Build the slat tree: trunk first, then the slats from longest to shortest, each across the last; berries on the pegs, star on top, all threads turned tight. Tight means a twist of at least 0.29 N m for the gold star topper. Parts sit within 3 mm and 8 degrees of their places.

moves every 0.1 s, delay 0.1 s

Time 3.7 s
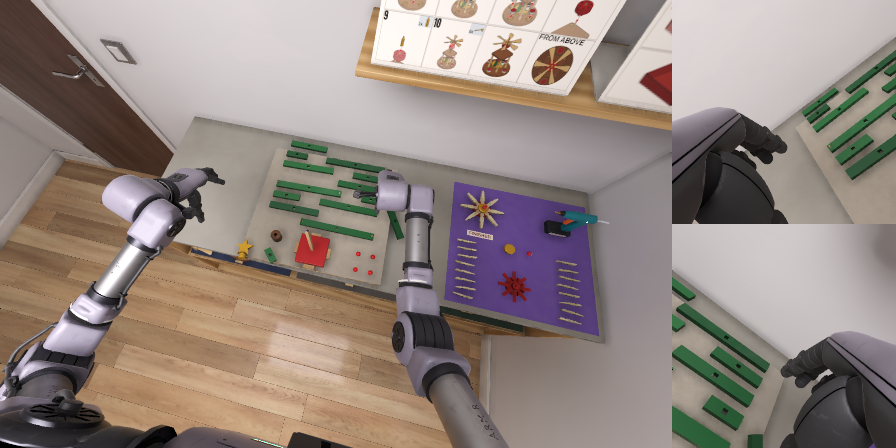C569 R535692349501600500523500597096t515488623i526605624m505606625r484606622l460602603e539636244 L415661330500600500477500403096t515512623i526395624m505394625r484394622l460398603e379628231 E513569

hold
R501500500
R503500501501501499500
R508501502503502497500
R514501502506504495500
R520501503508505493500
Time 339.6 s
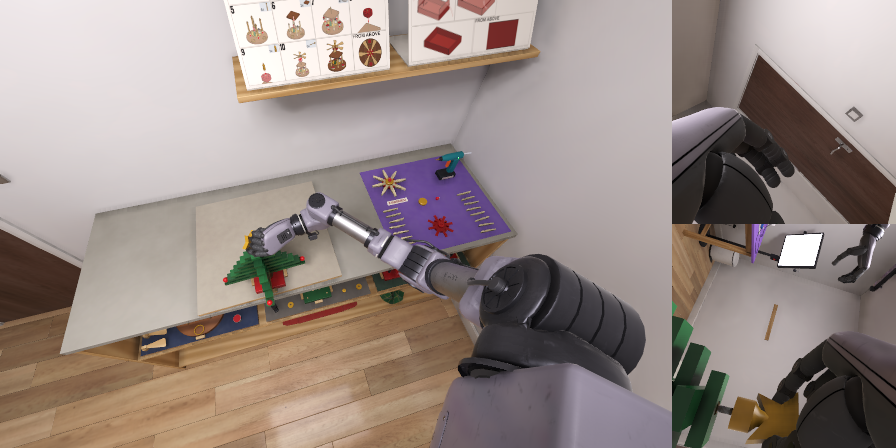C558 R432673346407531522471480406012t514528624i522565625m505545563r488543556l472540551e545643312 L389637210437572527557568453042t515482624i523424625m505425625r487424622l466424609e498653153 E440558

R500506500
R500505500
R500503500
R500502500
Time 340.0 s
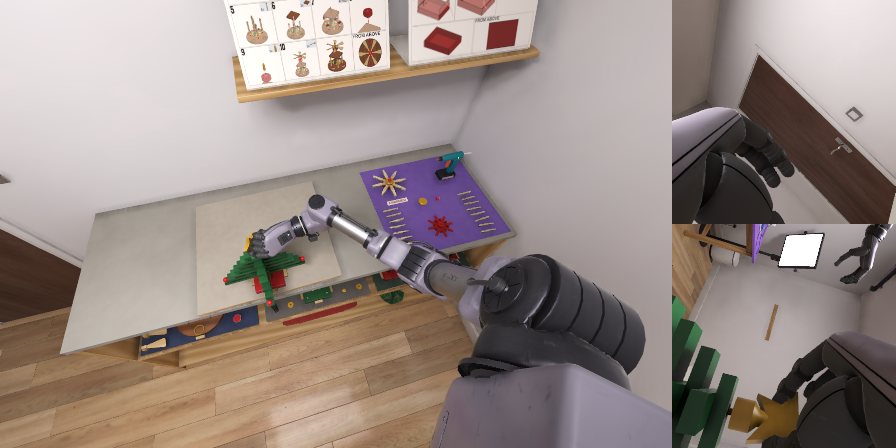C558 R432675346407531522471479406012t514528624i522565625m505545563r488543556l472540551e545643312 L389637210437572527557567453042t515482624i523424625m505425625r487424622l466424609e498653153 E440558

R501501500501500500500
hold
R500500500500500500500
hold
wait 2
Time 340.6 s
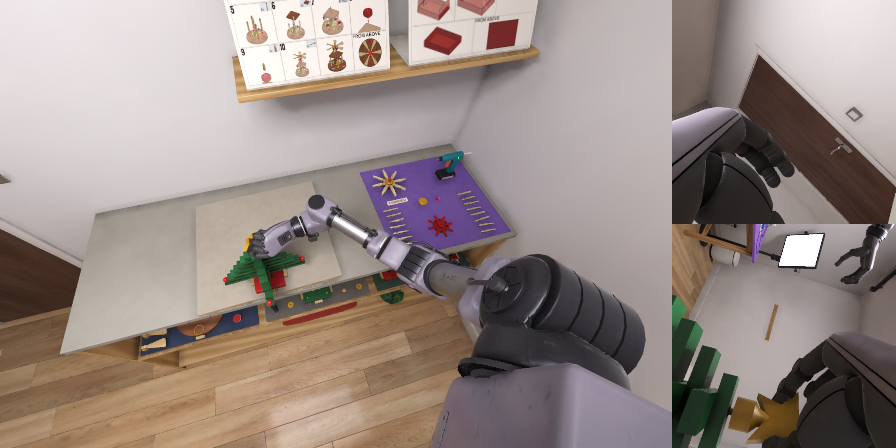C558 R432676346407530522471480406012t514528624i522565625m505545563r488543556l472540551e544643311 L389637210437572527557568453042t515482624i523424625m505425625r487424622l466424609e499653153 E440558

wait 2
Rt505524492i498477491
Rt501502500i500498500
Rt500499500i500501500
hold
Rt500500499i500500499
hold
Rt500496500i500503500
Rt501490500i501509500m500499505r500498504l500498504
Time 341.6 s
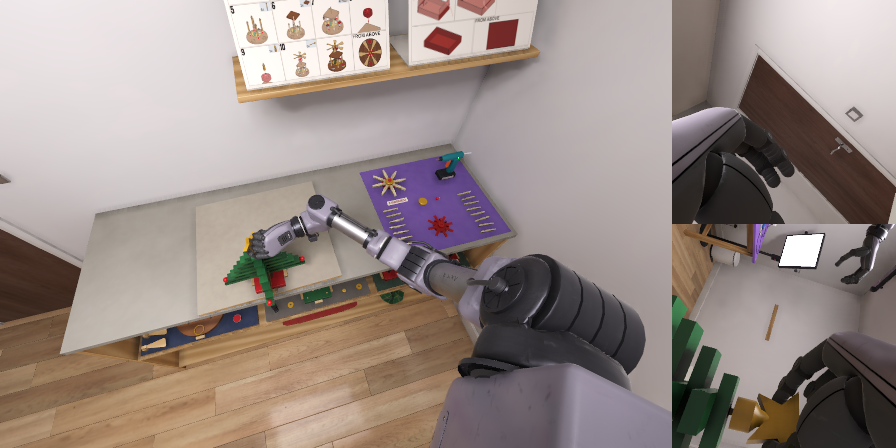C558 R432676346407530522471480406016t514525624i522568625m505545563r488543556l472540551e544643311 L389637210437572527557568453042t515482624i523424625m505425625r487424622l466424609e498653153 E440558

Rt501489501i501512501m500498507r500497506l501498505
Rt501494500i501507500m500499507r500498508l501498505
Ri500501500m500500506l500499504
Ri500498500r500500504l500500503
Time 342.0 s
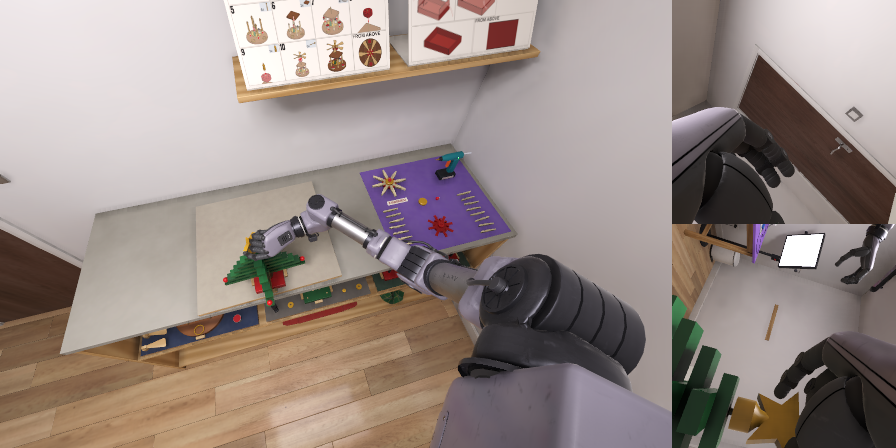C558 R432676346407530522471480406031t515515624i523579625m505543570r489540562l473538556e544643311 L389637210437572527557568453042t515482624i523424625m505425625r487424622l466424609e498653153 E440558

R503499499m500501503
R510497498l500500501
R517494497m500500501
R521490496499502499500
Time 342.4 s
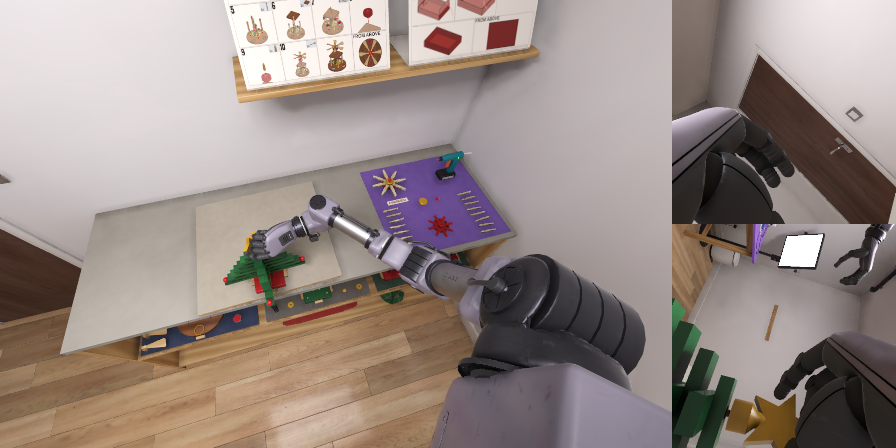C558 R434675345407530522471480406030t515515624i523577625m505544574r489540566l473538559e547643312 L389637210437572527557568453042t515482624i523424625m505425625r487424622l466424609e498653153 E440558

R518489495498502499500
R510494497
hold
R499500500500500500500
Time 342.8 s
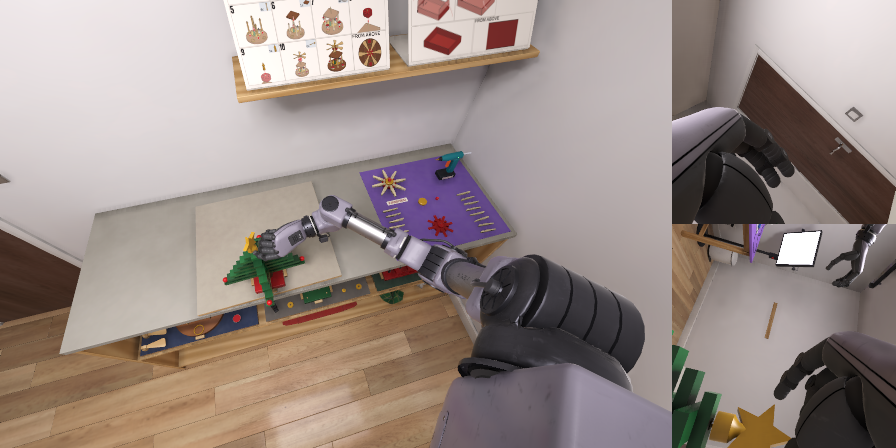C558 R441671344408532523469478407030t515515624i523577625m505543574r489540566l473538559e557642312 L389637210437572527557567453042t515482624i523424625m505425625r487424622l466424609e498653153 E440558

hold
hold
Ri500501500
Rt500495502i501507502m500501510
Rt500485502i502517502m500512532
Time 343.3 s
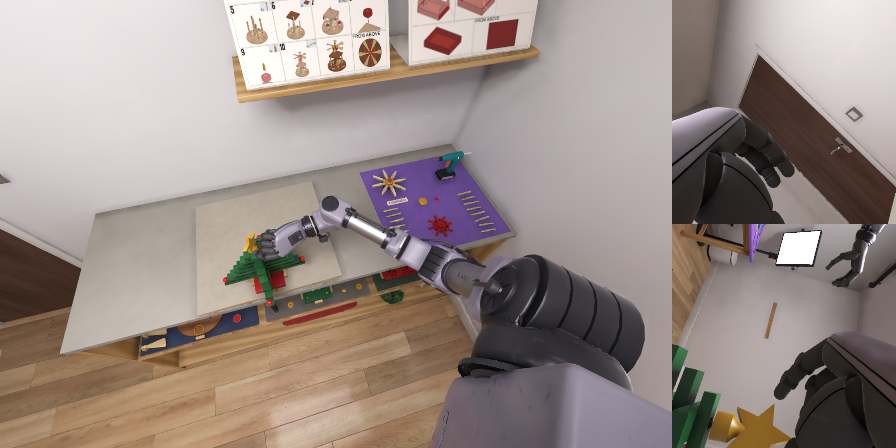C558 R440671344408532523469478407031t515515624i523578626m505543575r489540566l473538559e557643312 L389637210437572527557567453042t515482624i523424625m505425625r487424622l466424609e498653153 E440558

Rt500478500i502520500m500540546
Rt500479497i502517497m500552537
Ri501511497m500542517
Rm500526502
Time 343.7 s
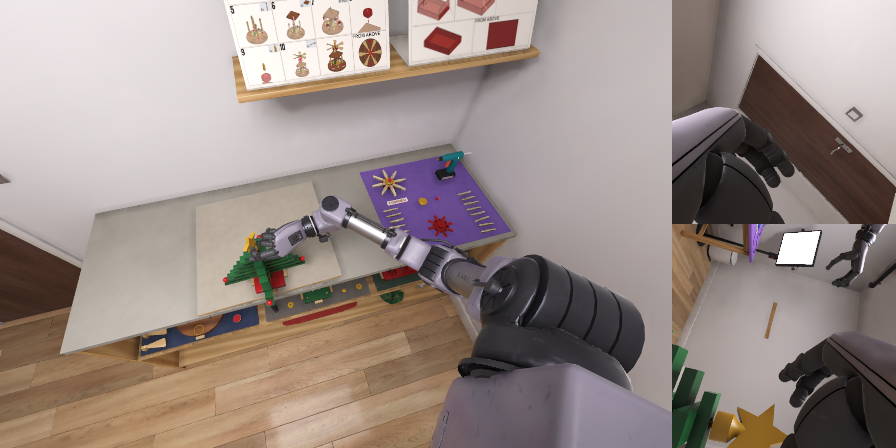C558 R440671344408532523469478407088t515491624i525600626m505588626r489540566l473538559e557643312 L389637210437572527557568453042t515482624i523424625m505425625r487424622l466424609e498653153 E440558

Rm500513499
hold
Rt500506502i500499501m500500499
R500495500498502498500t500510502i500495501m500495500
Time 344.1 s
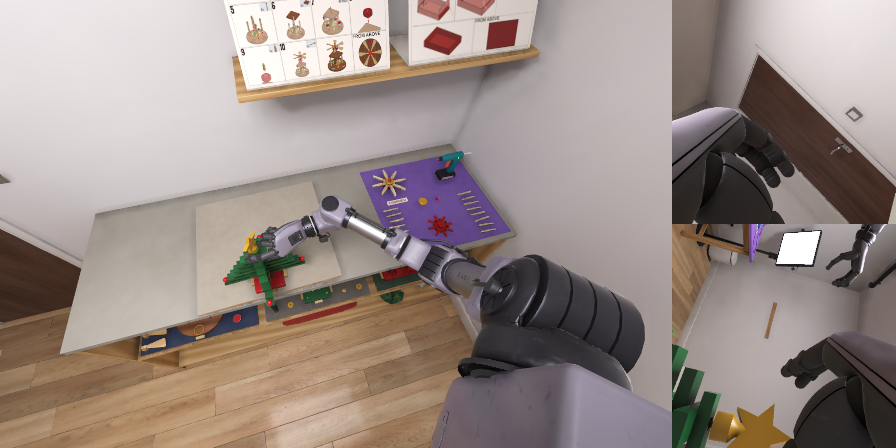C558 R440671344408532523469478407096t515488623i526605624m505606625r489540566l473538559e557643312 L389637210437572527557568453042t515482624i523424625m505425625r487424622l466424609e498653153 E440558

R499490500495505496500t500513501i499492501m500491500
R498485499492509494500t500512500i499491500m500490500
R497480499490511492500t500510500i499491500m500489500
R496481499489513491500t500509500i499491500m500490500
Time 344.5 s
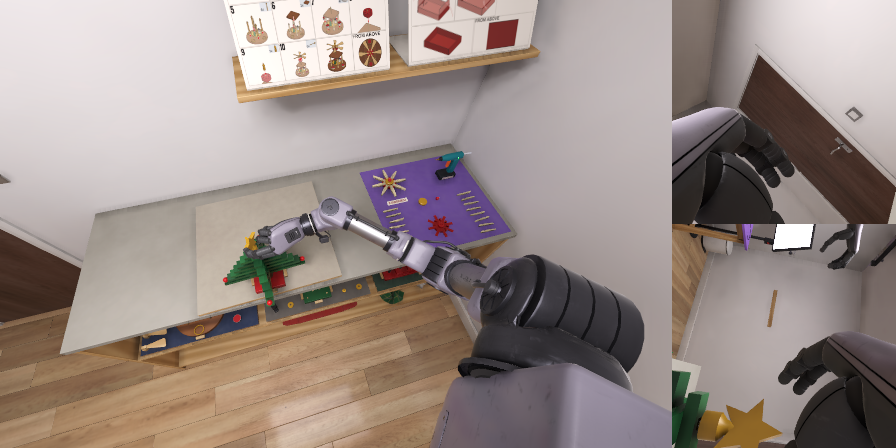C558 R440667344413540528459473413077t515503625i525595625m505595625r489540566l473538559e559643311 L389637210437572527557567453042t515482624i523424625m505425625r487424622l466424609e498653153 E440558

R495486500488513491500t500510500i499490500m500489500
R494492499488513491500t500511500i499490500m500489500
R494495500488513491500t500511500i499490500m500489500
R494497500488513491500t500509500i499490500m500490500
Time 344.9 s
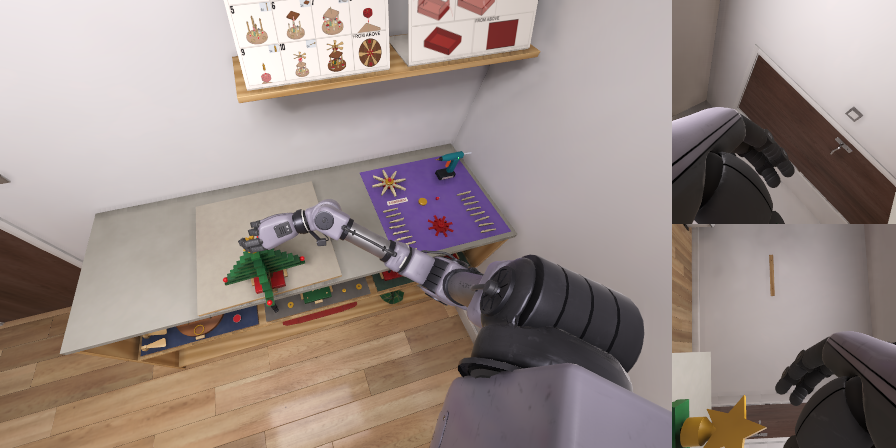C558 R438662344426557535440467427051t515516625i524582625m505581625r489540566l473538559e557646306 L389637210437572527557568453042t515482624i523424625m505425625r487424622l466424609e498653153 E440558

R495498501488514491500t500502500i499489500m500495500
R495498501489513491500t500503500i500495500m500495500
R495498500489513491500t500501500m500499500
R494498500489513491500t501513497i500494499m500493498r500501499l500500499
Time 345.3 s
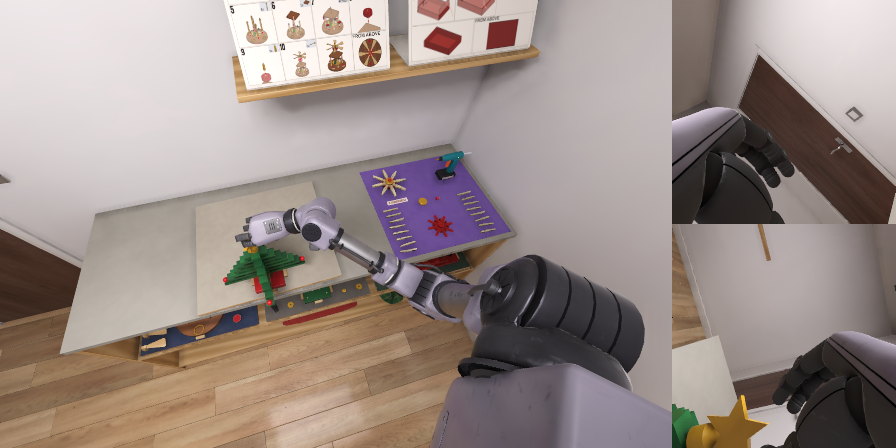C558 R437662344441572536424464446035t515522625i523572626m505572625r489540566l473538559e550649299 L389637210436572527557568453042t515482624i523424625m505425625r487424622l466424609e499653153 E440558

R494498500488513490500t500502500i500498500m500498500r500500501l500500501
R494498501488513490500t500507498i500496499m500496499r500501500l500500499
R494498502489513491500t500496501i500501500m500501501r500500501l500500501
R494498501488513491500t500496501
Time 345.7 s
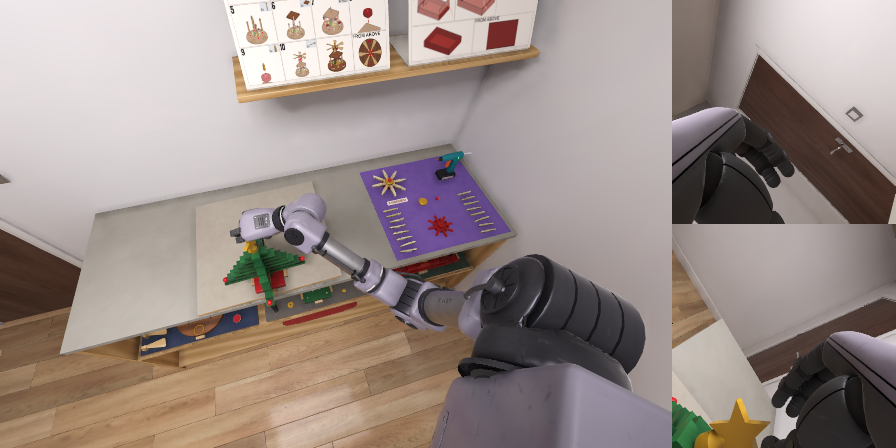C558 R435662345458585532411468468024t515529623i522568625m505568624r489540566l473538559e540651294 L389637210436572527557568453042t515482624i523424625m505425625r487424622l466424609e499653153 E440558

R494498502488513491500
R494498502489513490500
R494499502489513490500
R494499501489512491500
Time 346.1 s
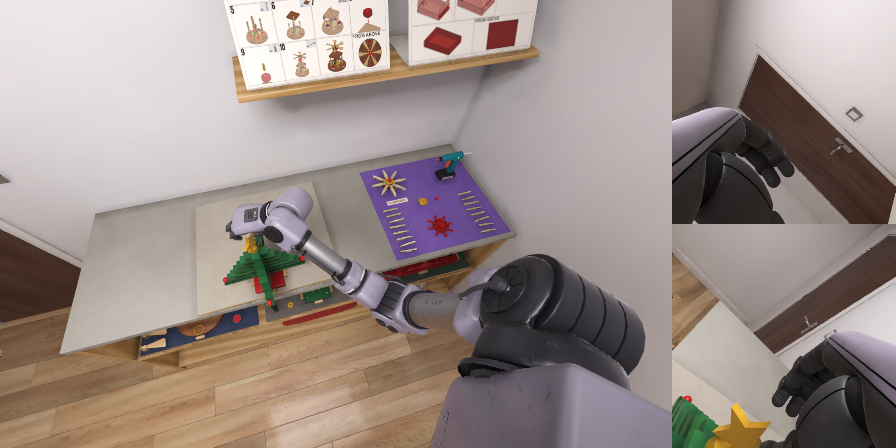C558 R433661345476594523403478490030t515524625i522569625m505569625r489540566l473538560e528649292 L389637210436572527557568453042t515482624i523424625m505425625r487424622l466424609e499653153 E440558

R495498502488512491500
R494498502488513491500
R494498503489513491500
R495499502491511492500
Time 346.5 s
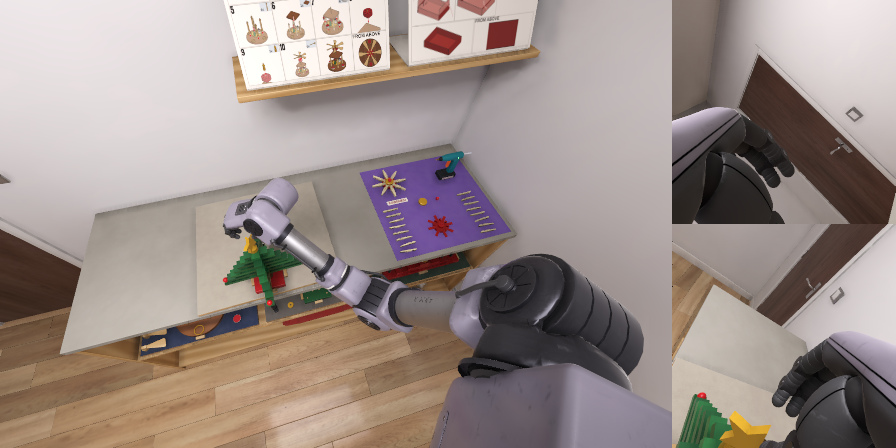C558 R431661345492599509401491511030t515524625i522569625m505569625r489540566l473538560e518646293 L389637210436572527557568453042t515482624i523424625m505425625r487424622l466424609e499653153 E440558

R497499502493508494500
R498500500496504496500
hold
hold
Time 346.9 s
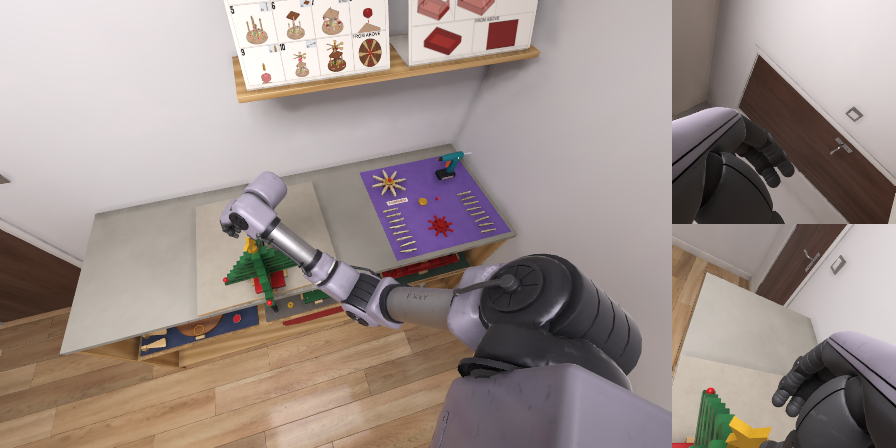C558 R431661345500600500402500522030t515524625i522569625m505569625r489540566l473538560e512642294 L389637210437572527557568453042t515482624i523424625m505425625r487424622l466424609e499653153 E440558

hold
R501506501500501500500
R501514501500502500500t500503500i500499500m500498500
R501521500t500505500i500496500m500495500
R500523500500501500500
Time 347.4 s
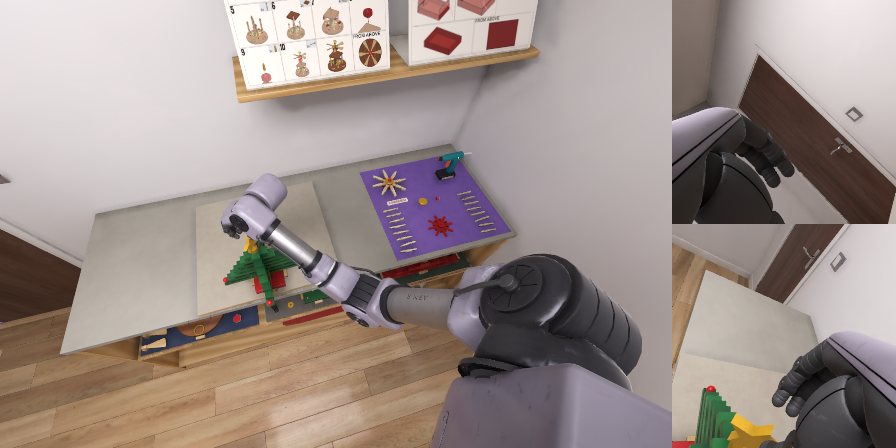C558 R431664346500600500403500523029t515525625i522569625m505569625r489540566l473538560e512643293 L389637210437572527557568453042t515482624i523424625m505425625r487424622l466424609e499653153 E440558

R500520500t500504499i500499500m500498499l500500499
R500514500t501512497i500496499m500495498r500500498l500500498
R500507500t500501500i500501500m500499500r500500499l500500499
Rt500504499i500498500m500498500r500500499
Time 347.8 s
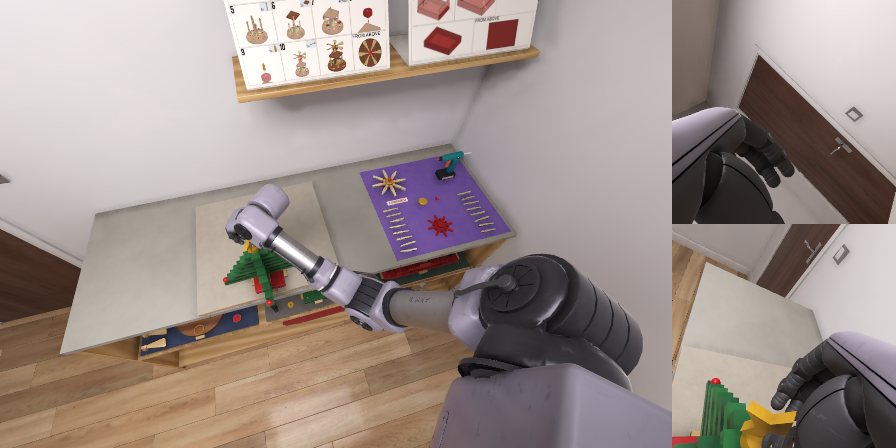C558 R431672346500600500403500524017t515533623i522565625m505564624r489540566l473538559e514644292 L389637210437572527557567453042t515482624i523424625m505425625r487424622l466424609e498653153 E440558

Rt499493501i500500501m500502501r500500501l500500501
Rt500498501i500500501m500500501
Rt500501501i500497500m500497501
Ri499494499m500495500
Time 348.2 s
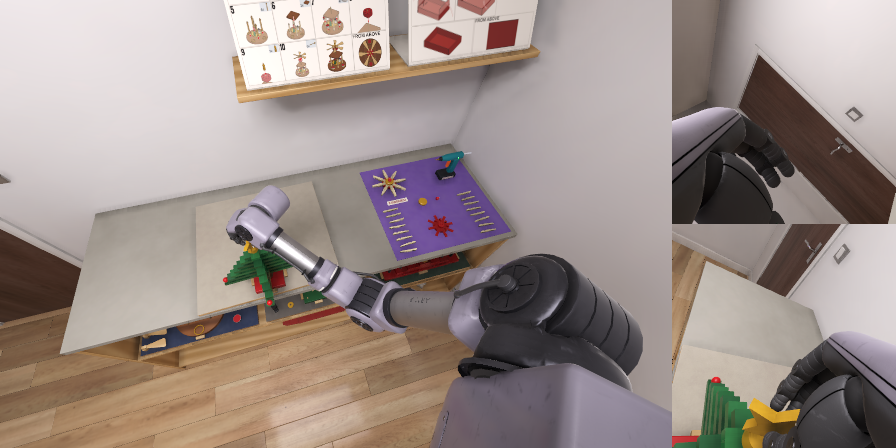C558 R431672346500600500403500524018t515531624i522564626m505563625r489540566l473538559e514644292 L389637210437572527557568453042t515482624i523424625m505425625r487424622l466424609e498653153 E440558

Rt500505500i499494500m500495500
Rt500505500i500496500m500495500
Ri500496500m500495500
Rt500499500i499494500m500500499
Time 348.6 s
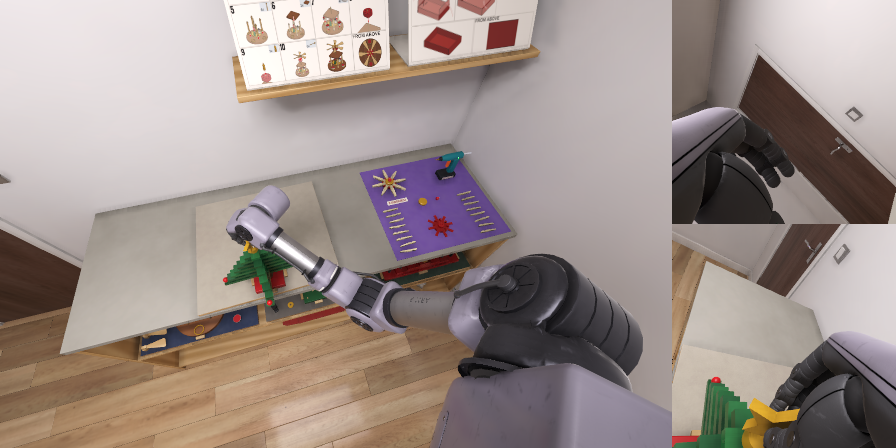C558 R431672346500600500403500524008t515535625i521558625m505558626r489540566l473538559e514644292 L389637210437572527557567453042t515482624i523424625m505425625r487424622l466424609e498653153 E440558

Rt501509497i500496498m500495497
Rt503526490i499489495m500488494r500500498l500500498
Rt505539480i499483491m500482490r500500497
R500500500500504500500t506541476i498480490m500480488r500500497l500500497
